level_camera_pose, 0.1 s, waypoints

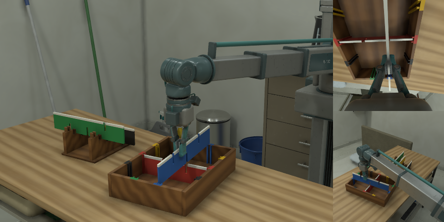R 27 526 1296, 2 100 3, 87 0 -50, 4. Base. Camera 1470, -1 30 95, 100 2 0
R507632574502600503587500450004 B500500500

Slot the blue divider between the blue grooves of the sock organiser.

R507634574502600503587500450000
